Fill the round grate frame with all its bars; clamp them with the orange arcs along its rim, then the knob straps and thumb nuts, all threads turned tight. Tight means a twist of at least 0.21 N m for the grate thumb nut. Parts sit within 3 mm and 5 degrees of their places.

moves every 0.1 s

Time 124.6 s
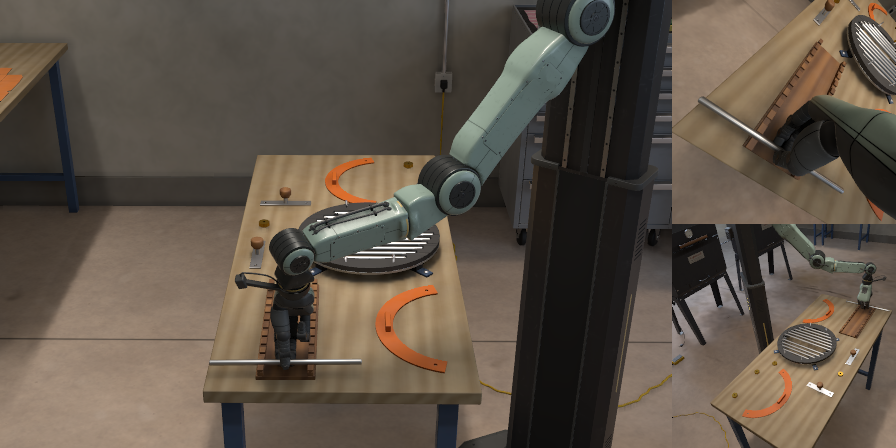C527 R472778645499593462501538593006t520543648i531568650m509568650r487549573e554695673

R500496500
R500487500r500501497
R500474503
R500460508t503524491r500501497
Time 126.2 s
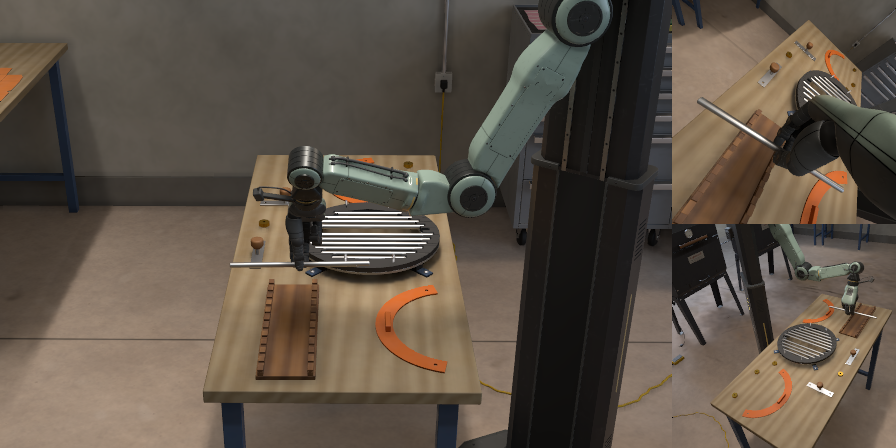C527 R479755708500598478501522598006t520543648i531568650m509569650r487551567e567707696

R515499551504500500500
R517499550505500500500
R519499549505500500500
R520499549505500501500
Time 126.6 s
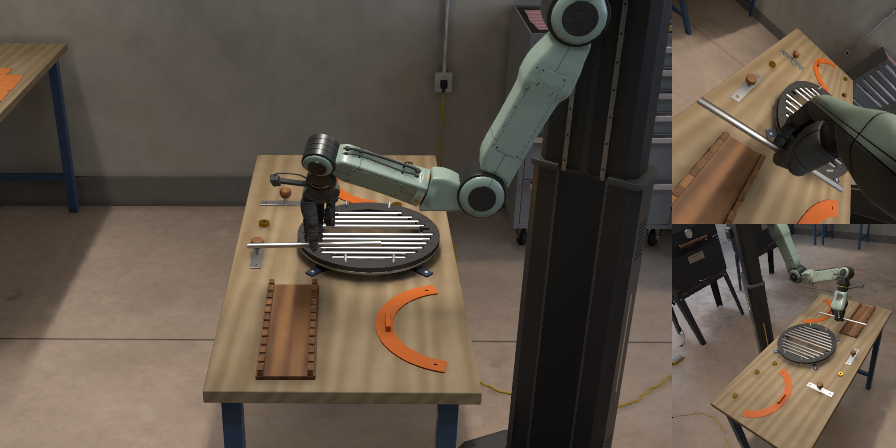C527 R487755730500599484501516599006t520543648i531568650m509569650r487551567e574711702

R522500549505501501500
R524500548505501500500
R524499547505500500500
R525499546504500500500
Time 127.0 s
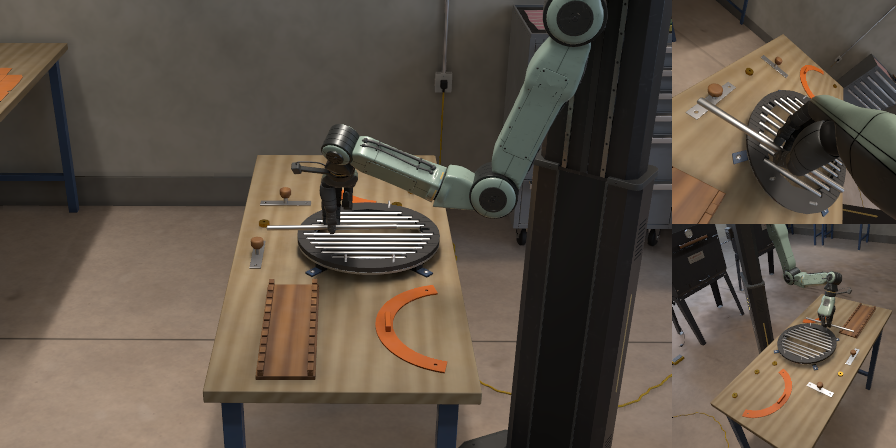C527 R496755749499599489501511599006t520543648i531568650m509569650r487551567e582714707

R527500545504500500500
R528499545505500500500
R529502544505500500500
R529505544505501500500
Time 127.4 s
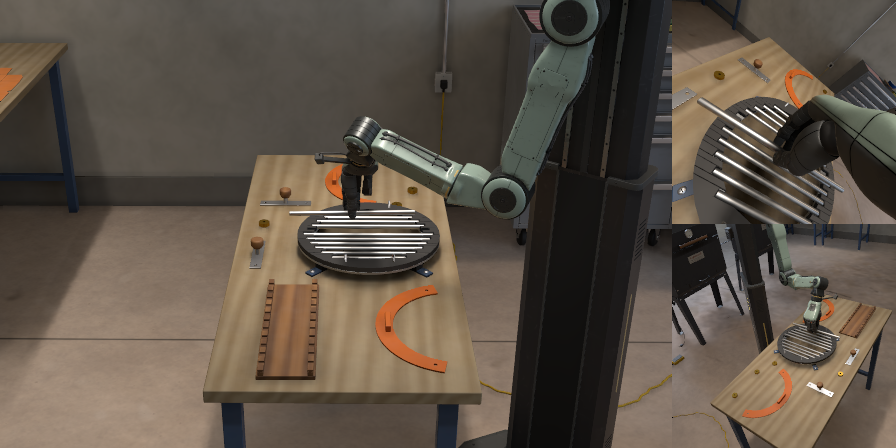C527 R508755769499600495501505600006t520543648i531568650m509569650r487551567e590715709

R527513539504501500500
R522524531503500500500
R515529521503500500500
R506525510
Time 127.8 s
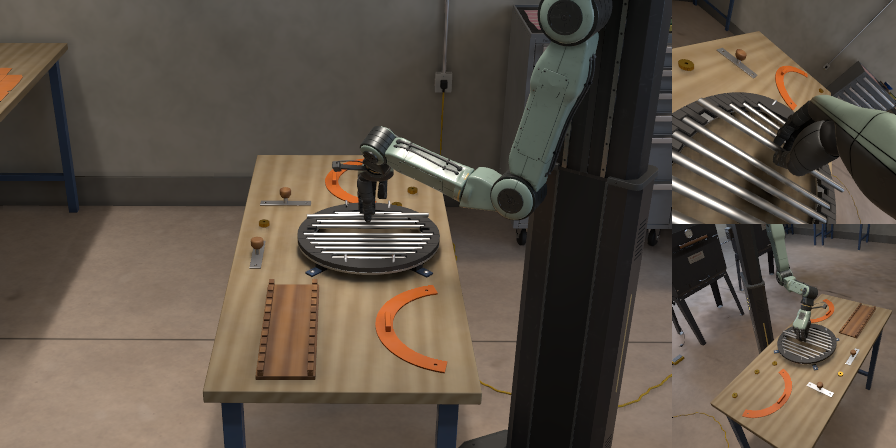C527 R519766784500600499502501600006t520543648i531568650m509569650r487551567e596717710

R501517502
hold
R500501499
hold
hold
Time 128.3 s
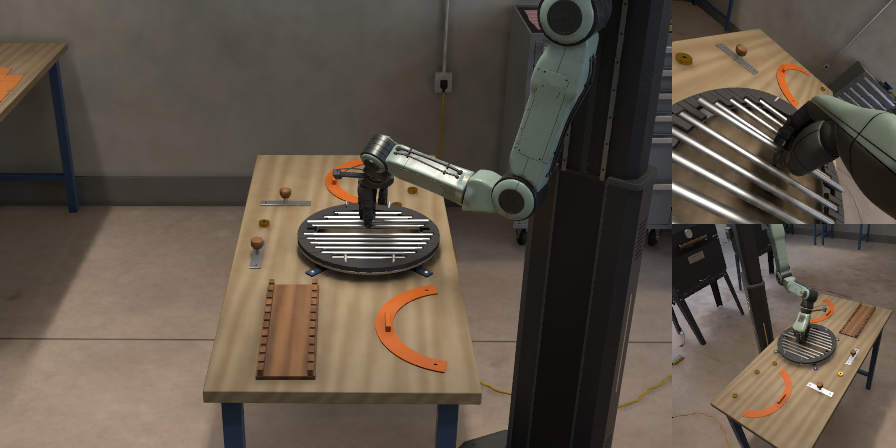C527 R519769784499600500502500600006t520543648i531568650m509569650r487551567e597717709

hold
R500503499500501500500
R501508499500502500500
R501508499
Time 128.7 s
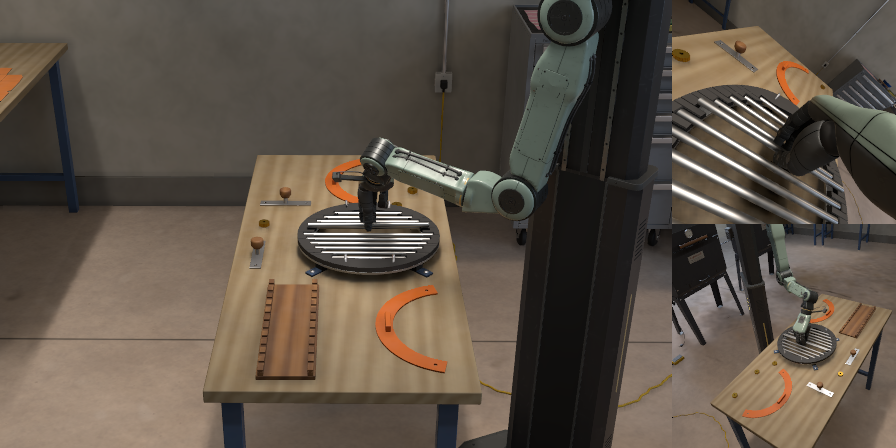C527 R519772784499600500504500600006t520543648i531568650m509569650r487551567e597717709

R500506499
R500503499500500501500
hold
hold
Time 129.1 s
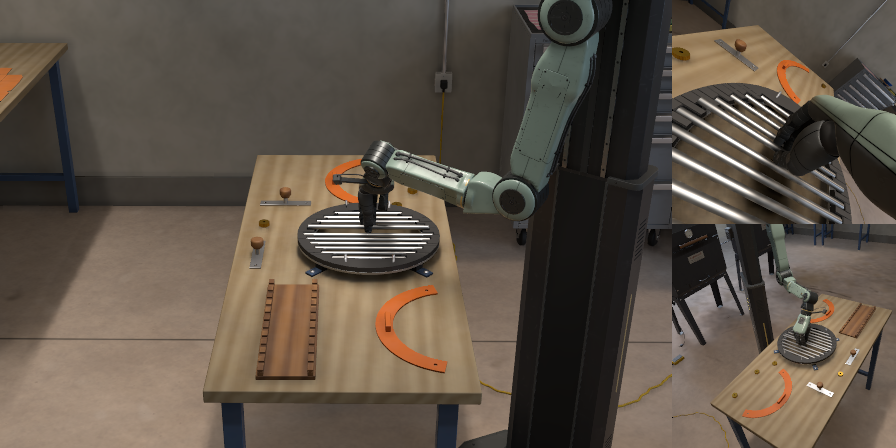C527 R519773784499600500504500600006t520544648i531568650m509569649r487551567e597717709

R500500500
Rt504524491i497486494m499488494
hold
hold
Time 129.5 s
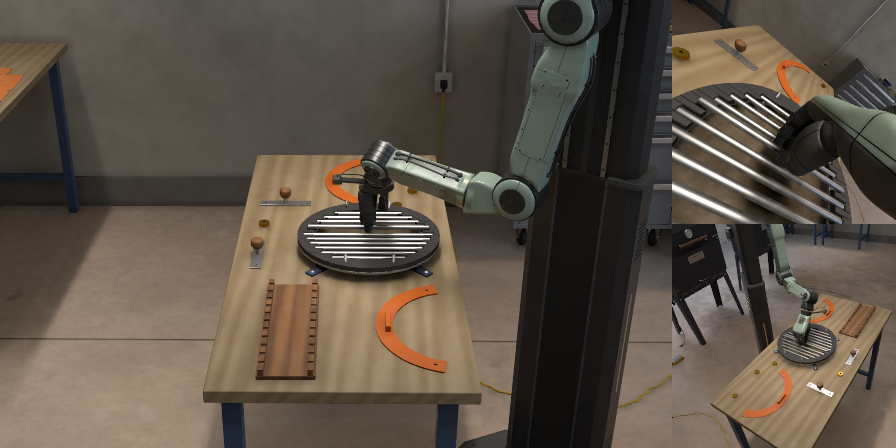C527 R519773784499600500504500600006t520543648i531568650m509568649r487551567e597717709

R500501500t502512496i499493497m499494497
Rt499500500i501500500m499500500
Rt500499500i500501500m500501500
hold
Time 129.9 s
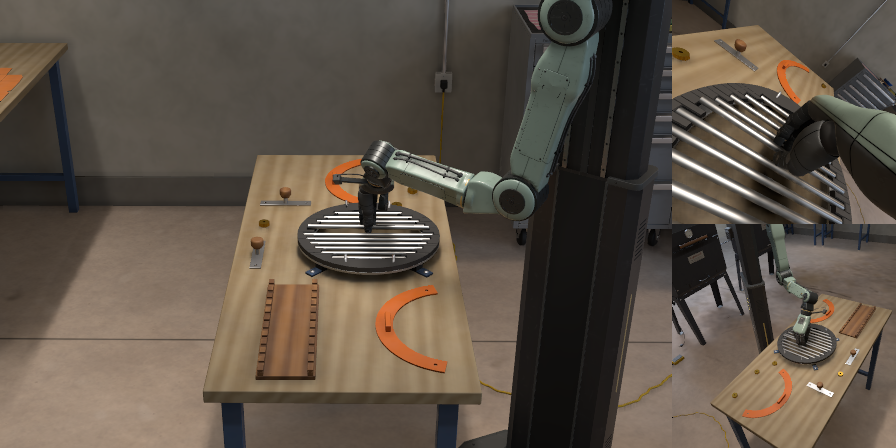C527 R519773784499600500504500600007t520543648i531569650m509569649r487551567e597717709

Rt500499500i499501500m500501500
Rt500498500i500501500m500502500
Rt500496500i500503500m500504500
Rt500495500i500504500m500504500
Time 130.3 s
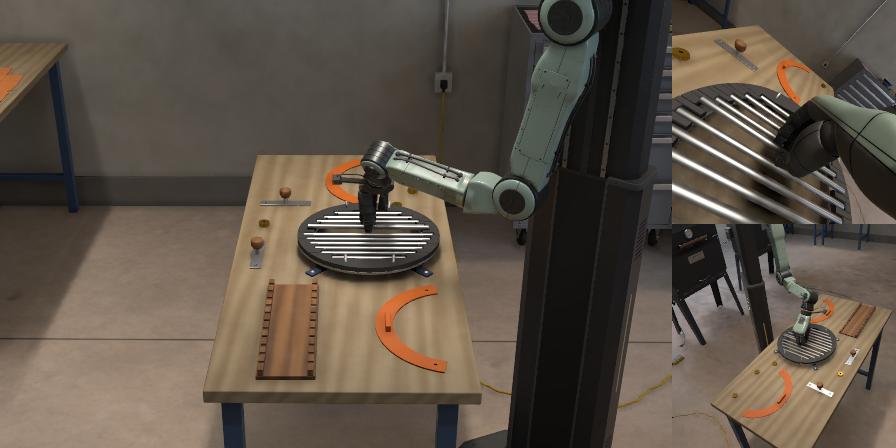C527 R519773784499600500504500600009t520543648i531570650m509570649r487551567e597717709

Rt500494501m500505501
hold
Rt500493502i501504501
Rt500492502m501505502
R500497500
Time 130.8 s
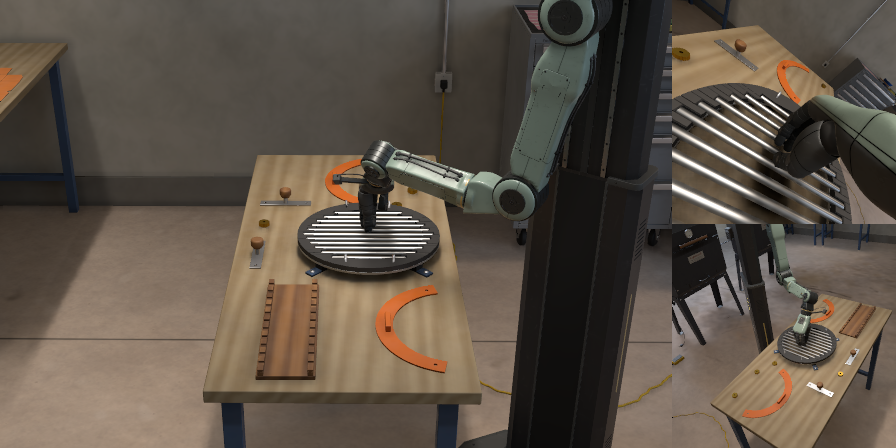C527 R519773784498600500504500600010t520542648i531571649m508571648r487551567e597717709

R500490500t499491501
R500481500t499492501i500502501m500502501
R500471500t500499500i500499500m500498500r500499503
R500470500t500504500m499497500r500498507
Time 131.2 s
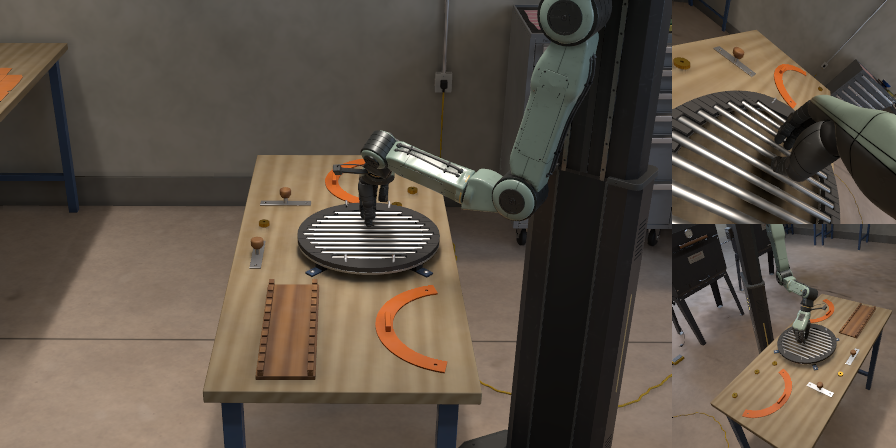C527 R519765784498600500504500600023t519534649i531575650m509576650r487551568e597717709

R500476500t500505500r500497508
R500485500r500498508
R500494500
Rr500500503
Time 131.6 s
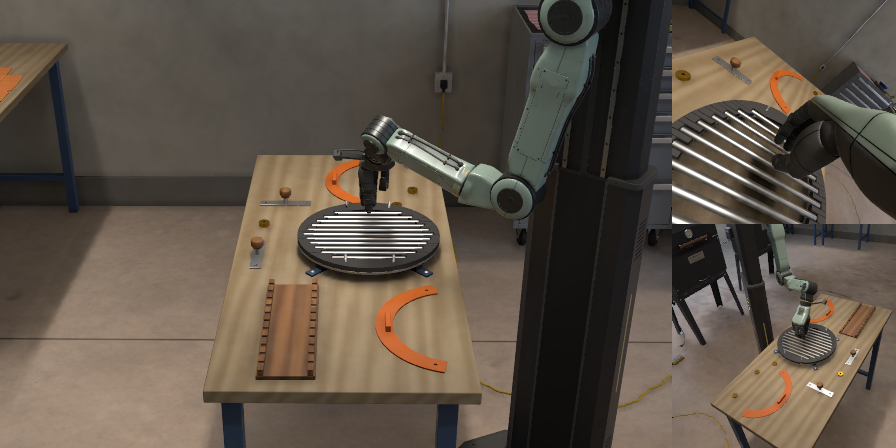C527 R519758784498600500503500600016t519539649i531574650m508573650r487548578e596716710

Rr500500502
hold
B498500498
B493500493
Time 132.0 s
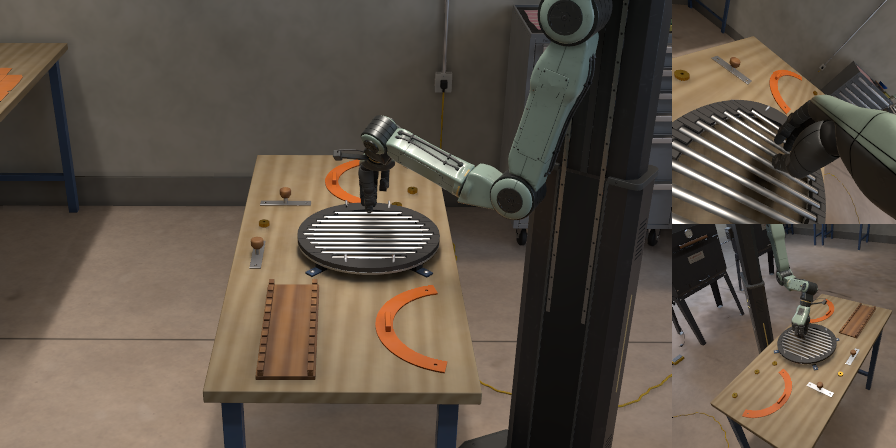C527 R520758785499600500504500600016t519538649i531574650m508573650r487548580e596716710

B486500485
B479500477
B472501469
R502500502 B465501462
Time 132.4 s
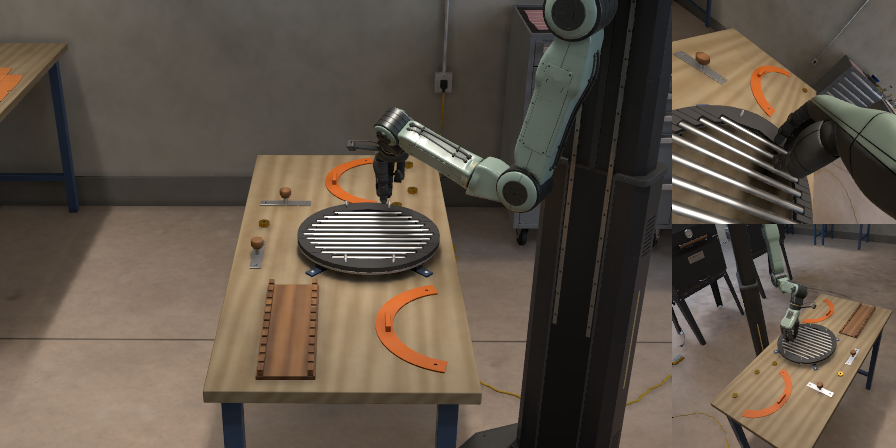C527 R532758801499600500512500599016t519538649i531574650m508573650r487548580e601716719

B459502456
B454502451
B450503446
R501499501 B446503442
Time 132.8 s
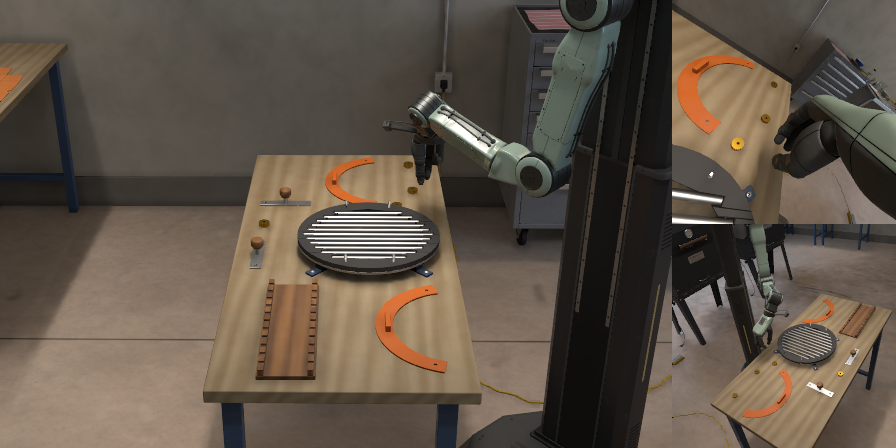C527 R561758830499600500527500596016t519538649i531574650m508573650r487548580e615716737

B443503439
B440503437
B439504434
B438504434
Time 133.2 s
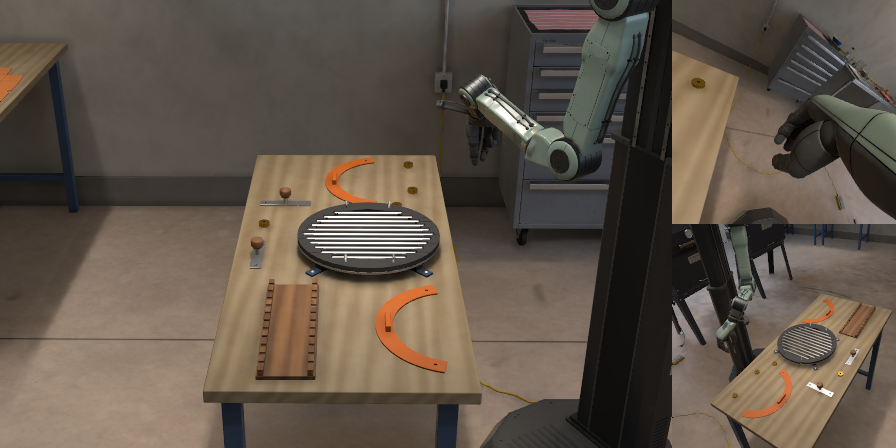C527 R597758857499600500544500590016t519538649i531574650m508573650r487548580e637716758

B439504436
B440504437
B442504438
B445503442
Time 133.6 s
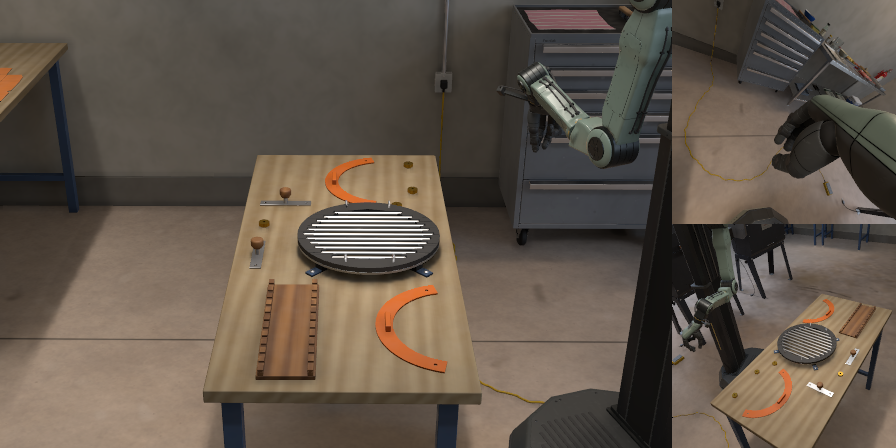C527 R649758881499600500562500578016t519538649i531574650m508573650r487548580e663716774

B449503447
B454503451
B459502456
B464502464
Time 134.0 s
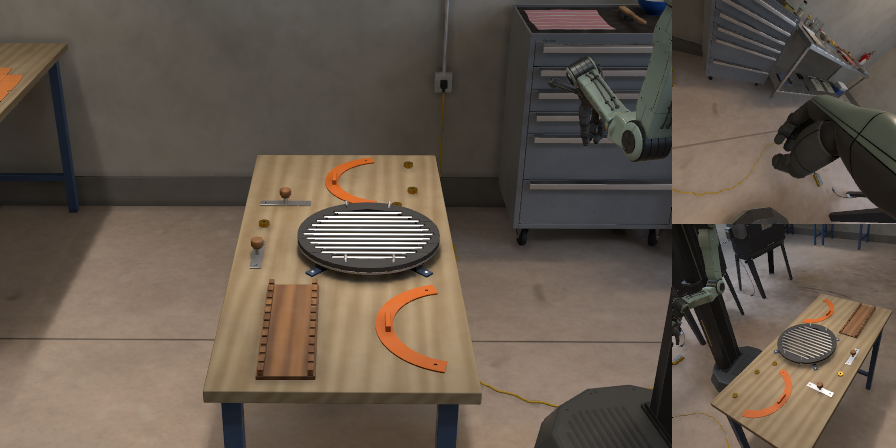C527 R683758890499600501572501569016t519538649i531574650m508573650r487548580e686716783

B470502470
B478501477
R498500499 B485501485
B492501491
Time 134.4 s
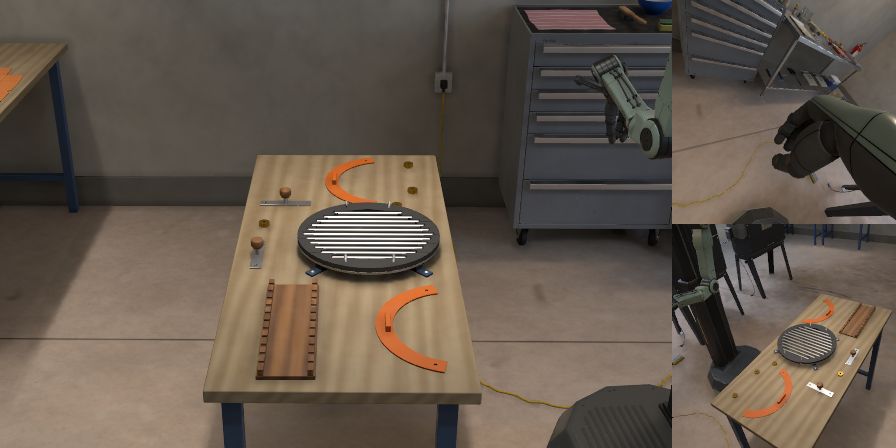C527 R704758893499600501577501563016t519538649i531574650m508573650r487548580e698716786

B500501495
B507501494
B514501488
B521500482
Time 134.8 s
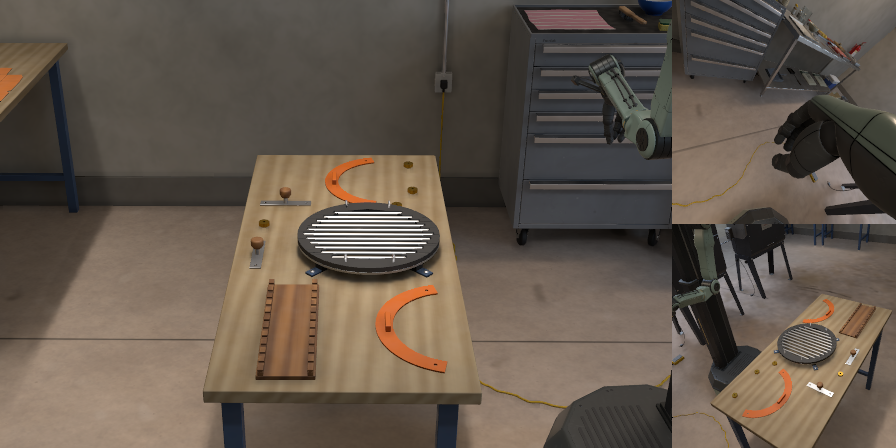C527 R701758892499600501578500563016t519538649i531574650m508573650r487548580e696716786

B528500476
B535500472
B541499469
R499500500 B546499464
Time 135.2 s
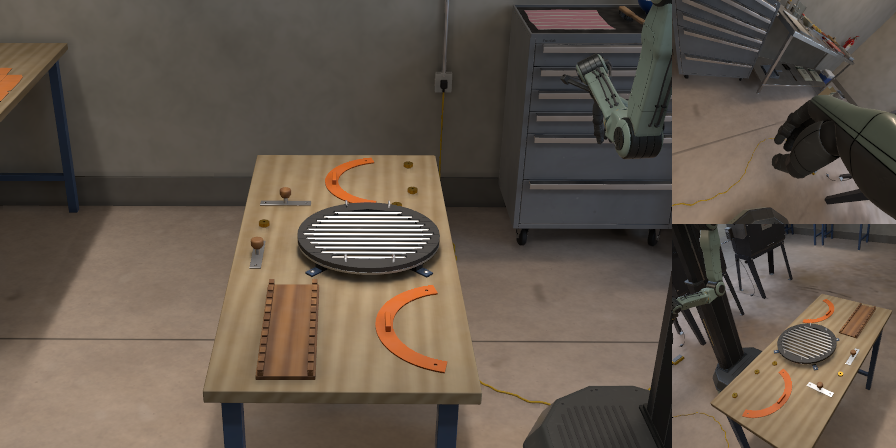C527 R693758893499600501582500557016t519538649i531574650m508573650r487548580e682716787

B550498463
B555498460
B558497459
B561497458
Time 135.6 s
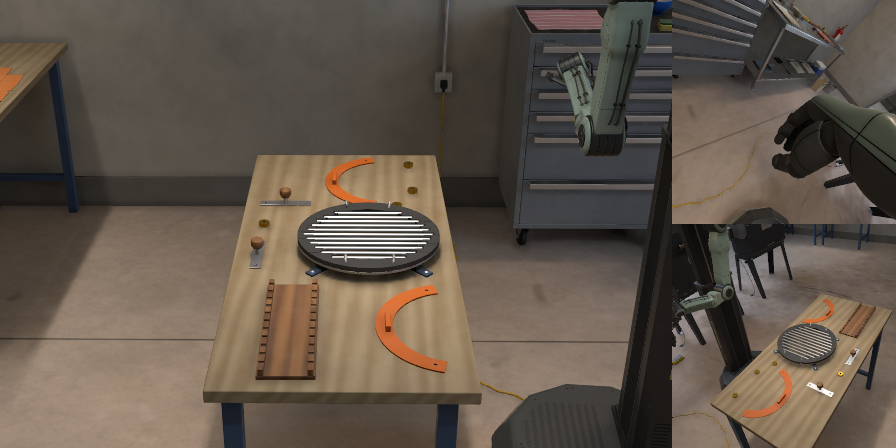C527 R683758894499600501588500547016t519538649i531574650m508573650r487548580e661716790

B562497458
B563496459
B563496459
B563497462
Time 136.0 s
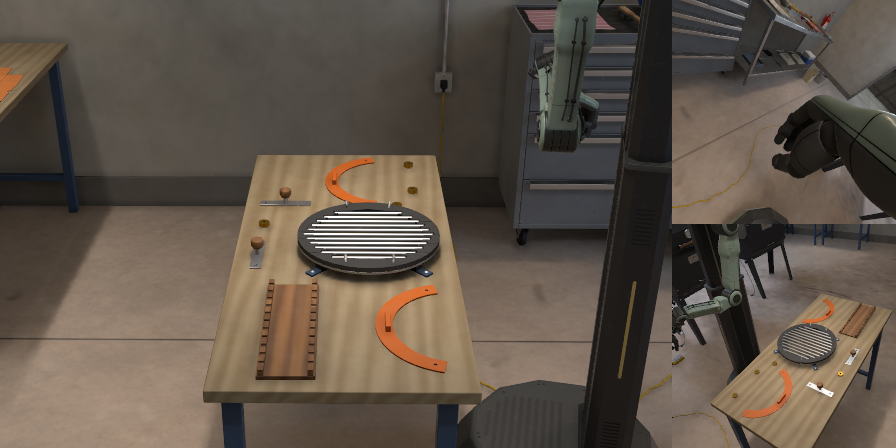C527 R672758898499600501593500536016t519538649i531574650m508573650r487548580e636716797

B561497464
B558497464
B554497467
B550497471
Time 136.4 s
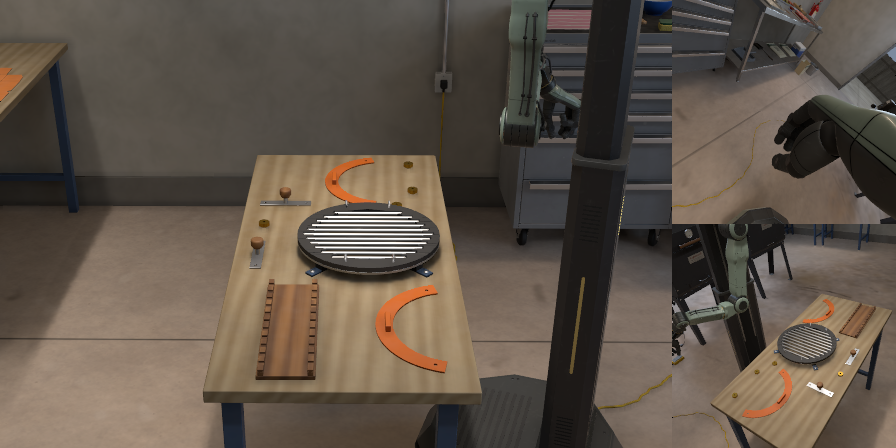C527 R661758902500600501597500525016t519538649i531574650m508573650r487548580e615716807

B546498474
B540498478
B534498481
B528498485
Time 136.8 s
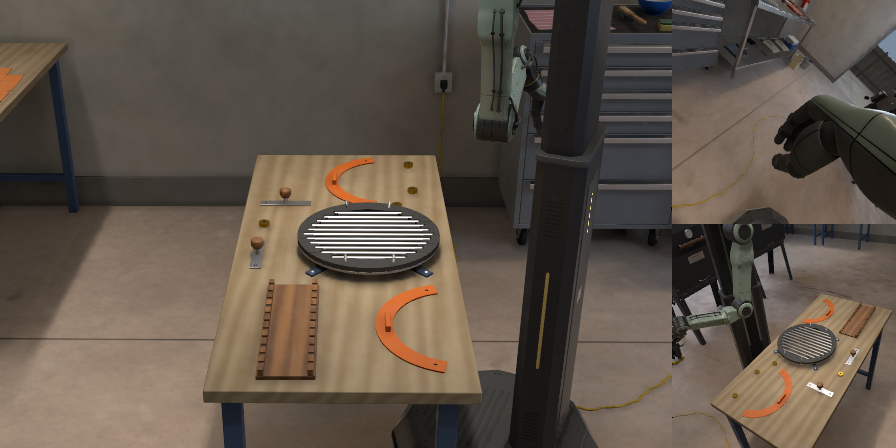C527 R654758906500600501598500518016t519538649i531574650m508573650r487548580e600716815

R501500500 B521499490
B514499494
B506499496
hold
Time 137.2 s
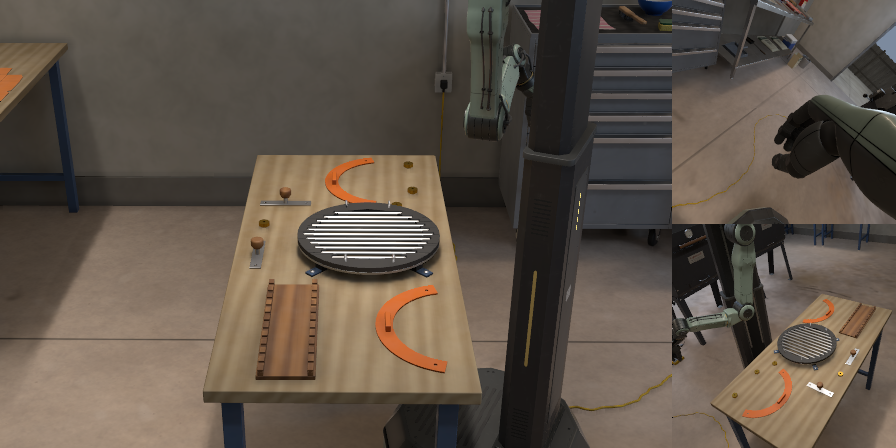C527 R651758908500600501599500517016t519538649i531574650m508573650r487548580e594716818

hold
hold
hold
hold
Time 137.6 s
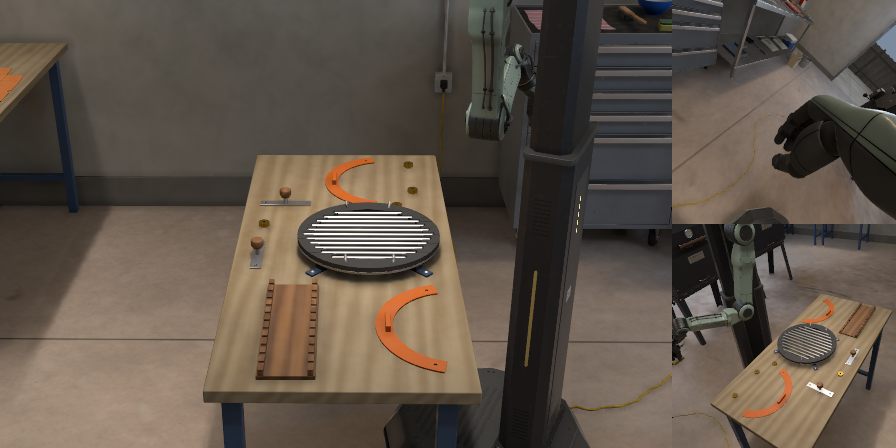C527 R652758907500600501599500516016t519538649i531574650m508573650r487548580e595716818

hold
hold
R494500499500497500500t500499500i500501500m500502500 B500500500
R485500499500493500500t500497500i500503500m500504500
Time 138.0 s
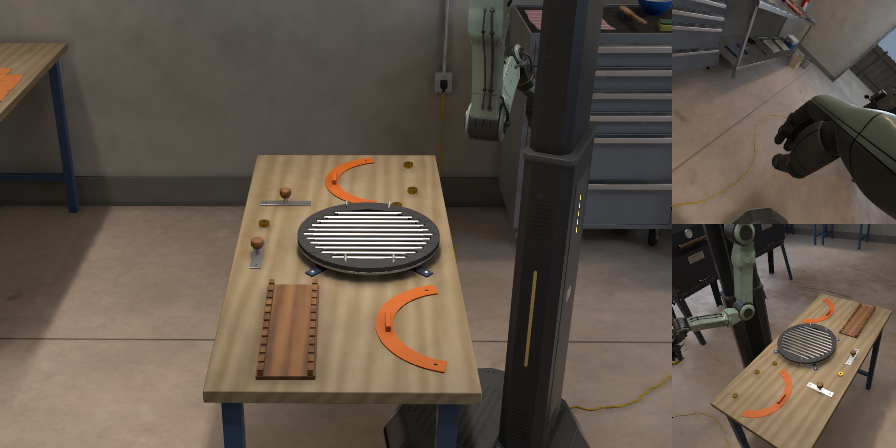C527 R650758907500600501598500519017t519538649i531574650m508574650r487548580e594717817

R476501498500488500500
R470501497500485500500
R466501496500483500500
R465501497500481500500
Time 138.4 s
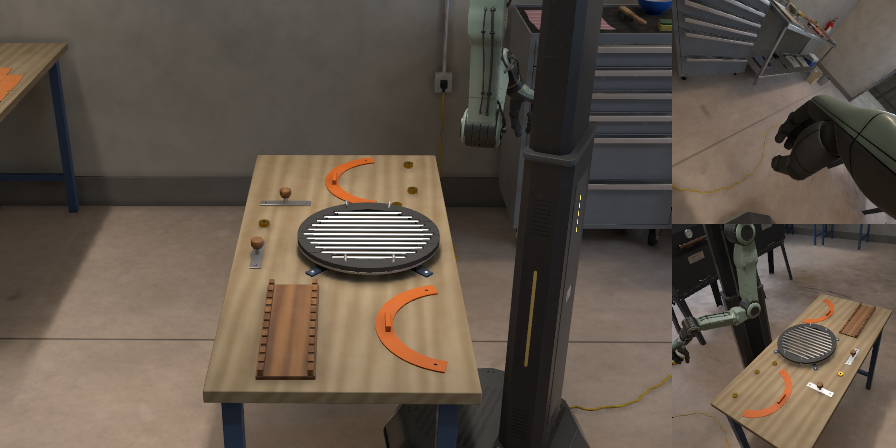C527 R637758906500600501591500542022t519536649i531577650m508577650r487548580e591718809

R465502497500481500500
R465502497500481501500
R465501496500481501500
R465501496500482501500
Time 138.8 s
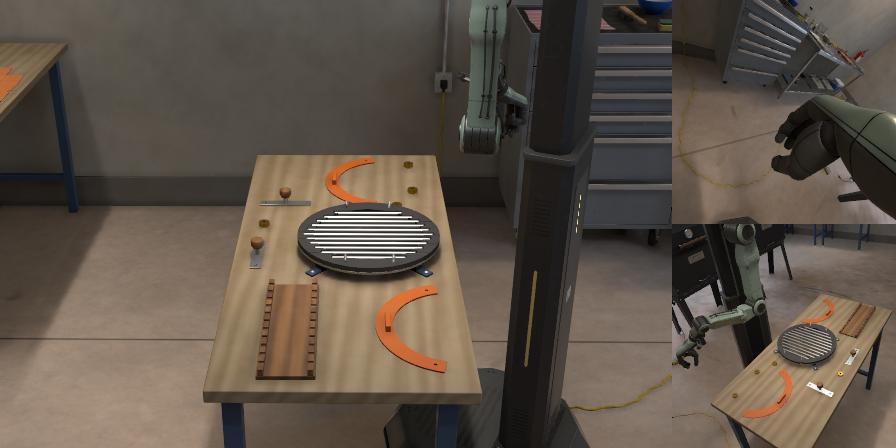C527 R621759905500600501575500566022t519536649i531577650m508577650r487548580e588718799

R466501496500482501500
R467501496500481500500
R467502496500481500500
R466502496500481501500
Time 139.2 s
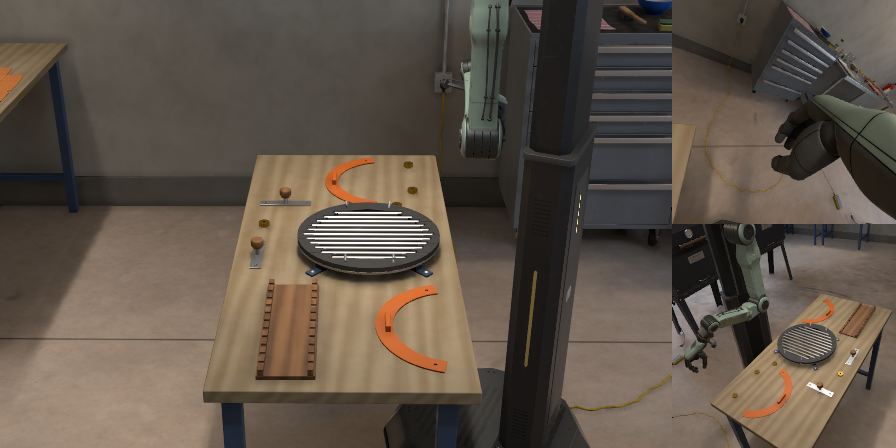C527 R606759903501600500553500585022t519536649i531577650m508577650r487548580e587718792

R466502495500481501500
R467501495500481501500
R467501494500481501500
R467501495500482501500
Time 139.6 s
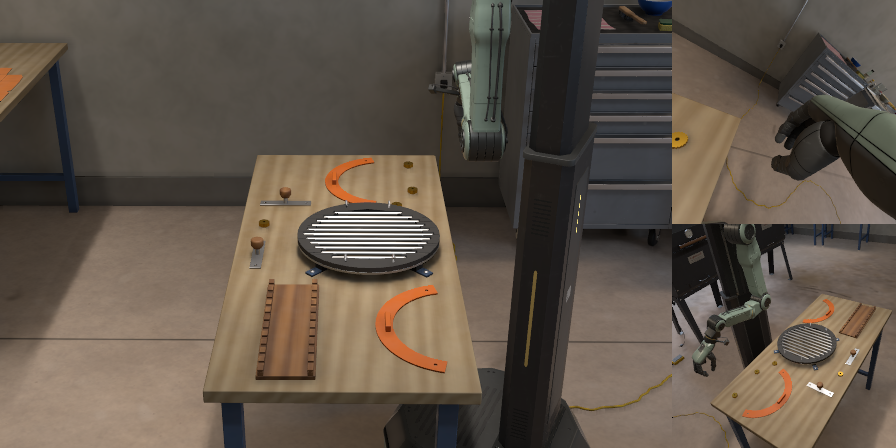C527 R592760901500600500527500596022t519536649i531577650m508577650r487548580e588718786

R467501495500482501500
R467501495500481501500
R468501494500481501500
R467502494500481501500
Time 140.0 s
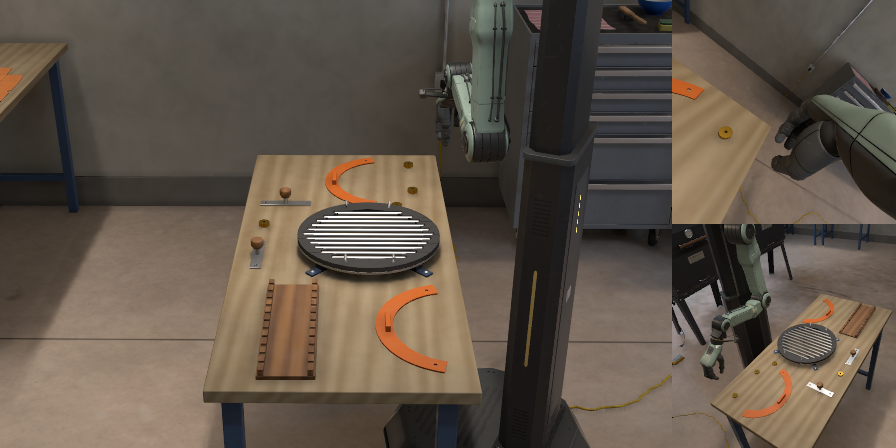C527 R577760899500600500498500600022t519536649i531577650m508577650r487548580e589717784

R467502494500481501500
R467501494500481501500
R467501494499481500500
R467501493499481500500
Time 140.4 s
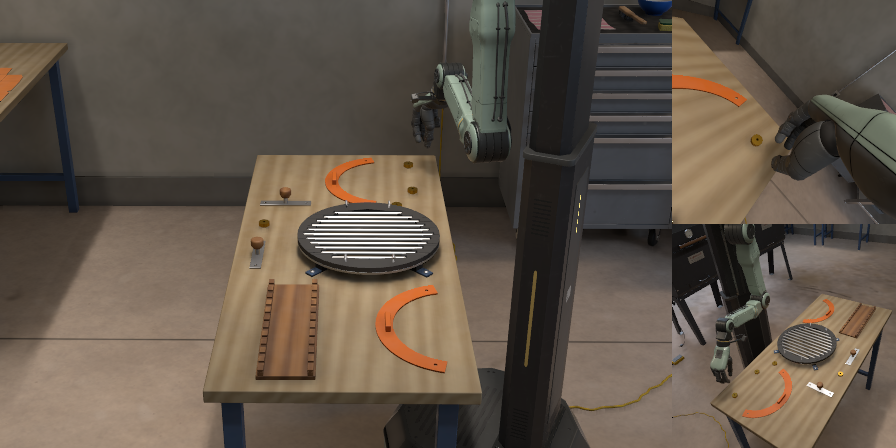C527 R564761896501600500473500596022t519536649i531577650m508577650r487548580e590717785

R467501493500482501500
R467502493500482501500
R467502492499481501500
R466501492499481501500
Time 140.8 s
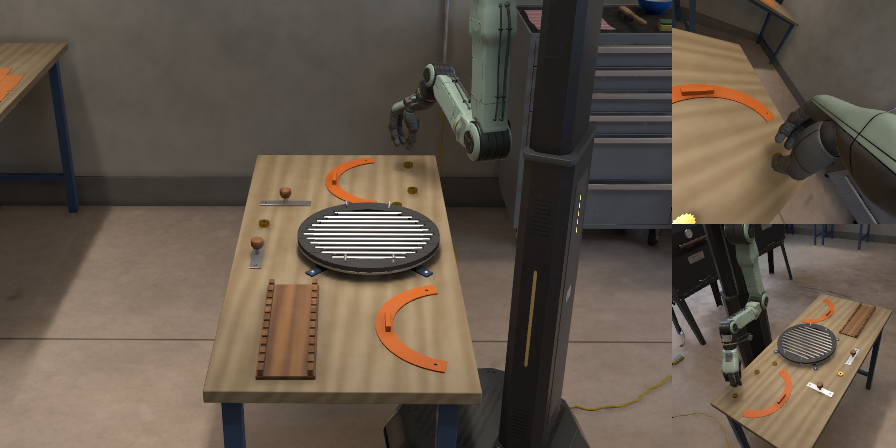C527 R548761892501600500444500583022t519536649i531577650m508577650r487548580e591718788

R466501492500481501500
R467501492500481501500
R467502491499481501500
R466501491499481501500
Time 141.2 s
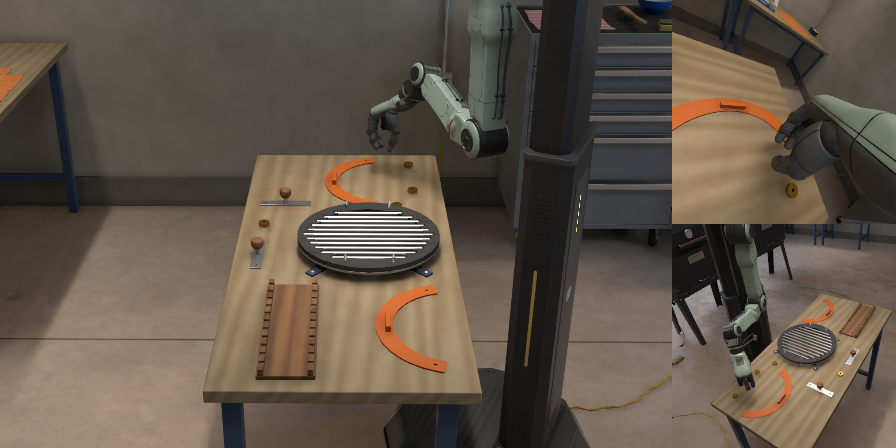C527 R533762889500600500423500563022t519536649i531577650m508577650r487548580e590718793

R467501491499482500500
R467501491500482500500
R467501490500481501500
R466501489499481501500
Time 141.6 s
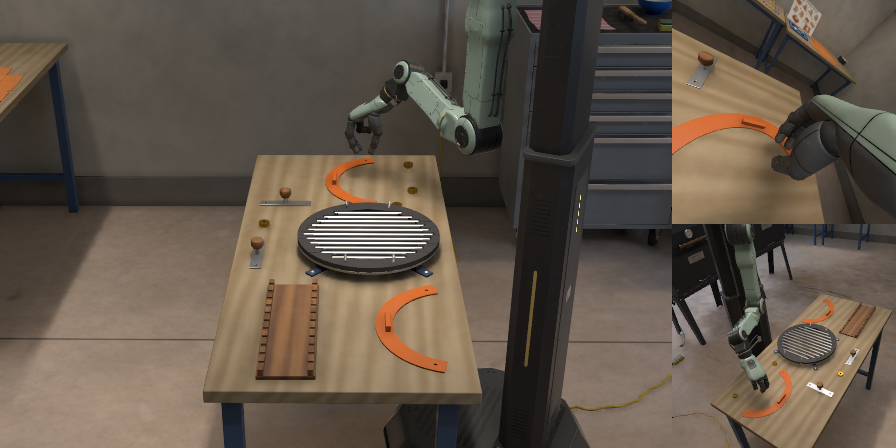C527 R520762885501600501409500542022t519536649i531577650m508577650r487548580e587718801

R466502489499481501500
R467503489499481501500
R467505490500482500500
R469508490500484500500
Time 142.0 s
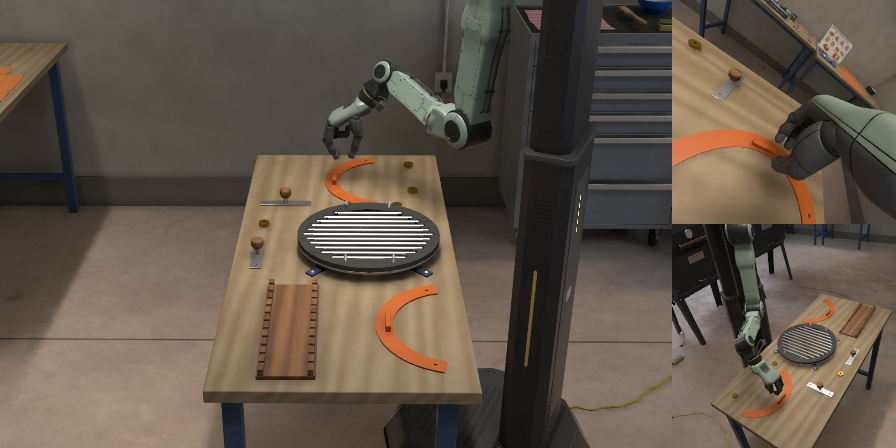C527 R503764880501600501401501512022t519536649i531577650m508577650r487548580e581718809

R477511492499488501500
R486512496499493501500
R494507498500497501500
R498502499
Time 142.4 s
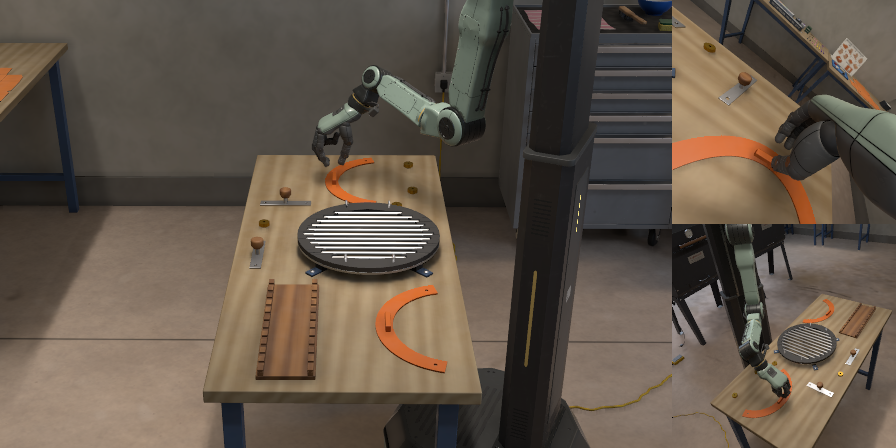C527 R498768878500600500400500502022t519536649i531577650m508577650r487548580e578717813

R500500500
hold
hold
R501507501
R501515501
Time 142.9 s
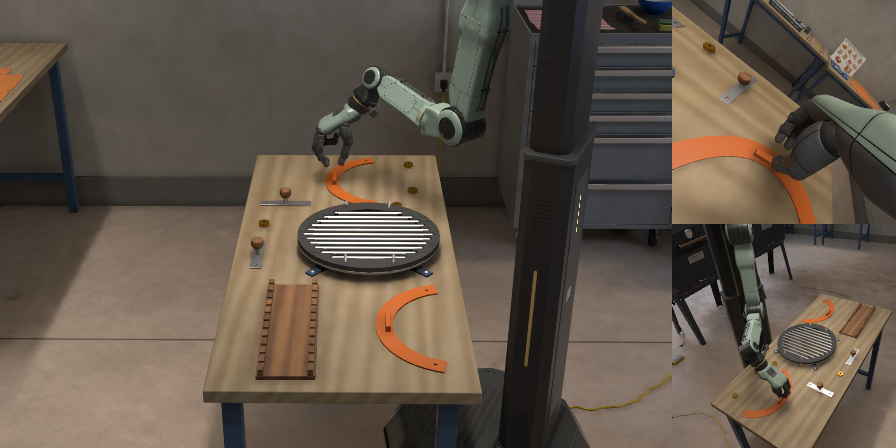C527 R497768878500600500400500502022t519536649i531577650m508577650r487548580e578717813

R501522500
R500525500
R500521500
R500514500
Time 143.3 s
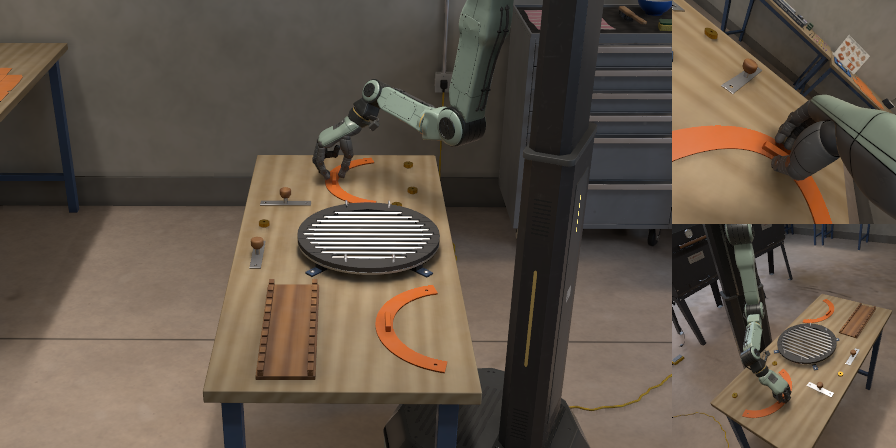C527 R498779878500600500400500502022t519536649i531577650m508577650r487548580e578717813

R500507500500500500500
hold
Ri499500500
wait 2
Rt500505500i500497500m500496500
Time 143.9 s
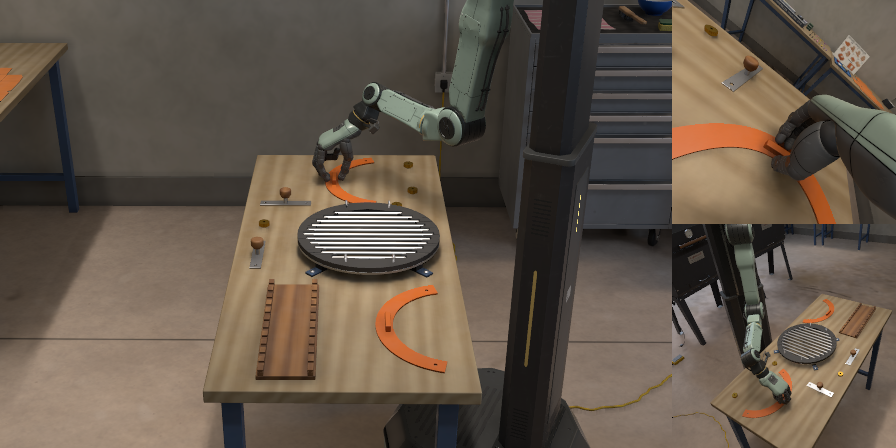C527 R498780878499600500400500502022t519536649i530576650m508576650r487548580e578717813

Rt500506500i500496500m500495500
Rt500506500i500495500m500495500
Rt500506500i500495500m500495500
Rt500500499i500494500m500495500
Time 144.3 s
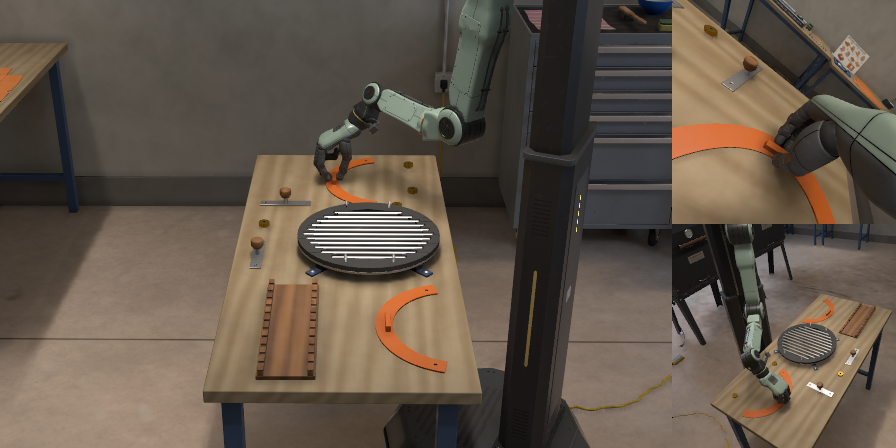C527 R498780878499600500400499502012t519540649i531572650m508571650r487548580e578717813

Ri500494500m500495500
Ri500494499m500499499
Ri500493499m500500499
Rt501507499i499496499m500496499
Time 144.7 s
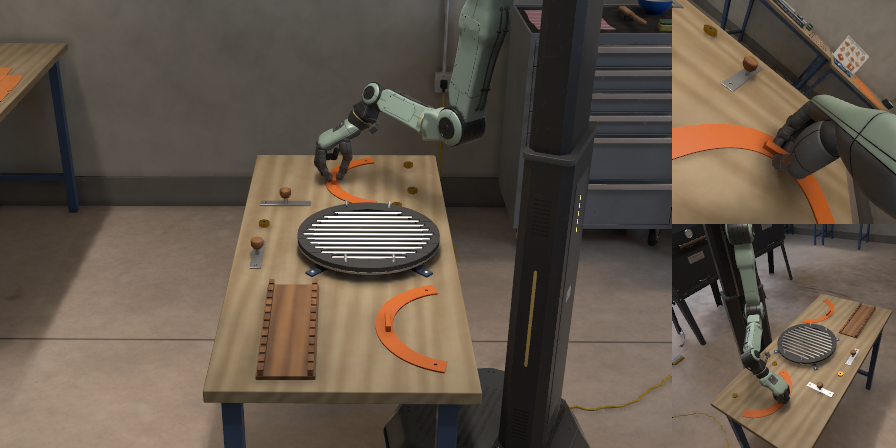C527 R497780878499600500400499502010t519539649i531567650m508569650r487548580e578717813

Rt502518495i498492497m499491497r500501497
Rt503528490i497488494m499487494r500500496
Rt503529489i497486494m499486493
Ri497485494m499485493r500500497
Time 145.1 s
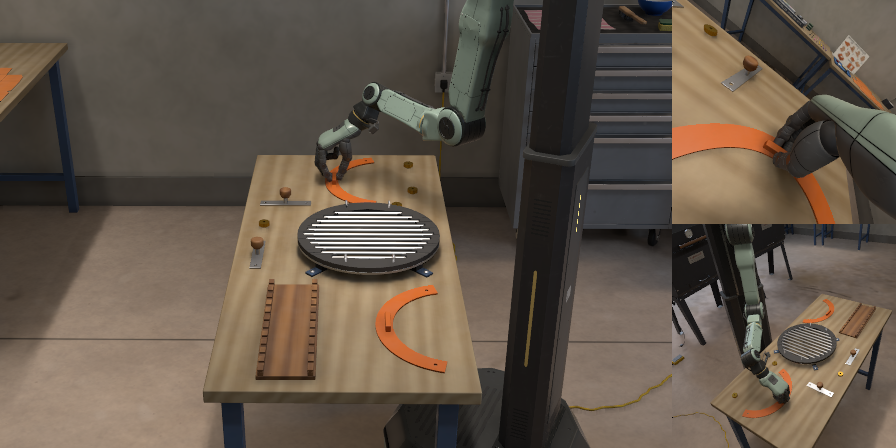C527 R497780878499600500400499502006t519542648i531567650m509567650r487548576e578717813

Rr500500497
Rr500500497
Rr500501497
Rr500501497
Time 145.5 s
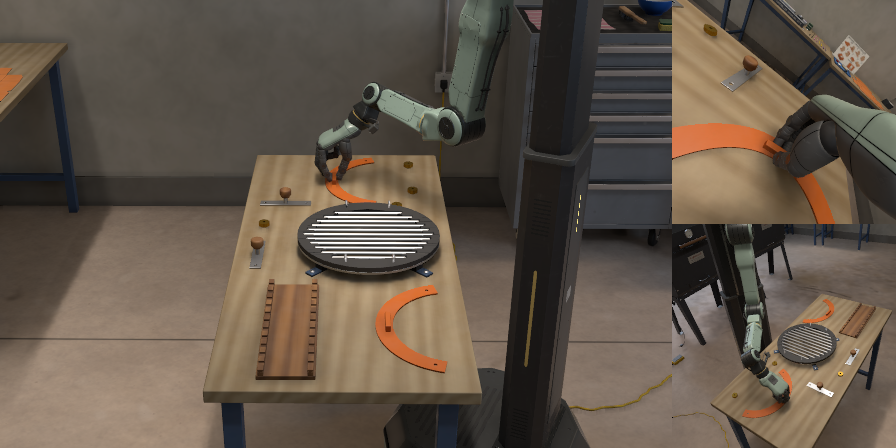C527 R497780878499600500400499502006t520542648i531567650m510567650r487549572e578717813

hold
R501497499r500501497
R501488499
R500474498
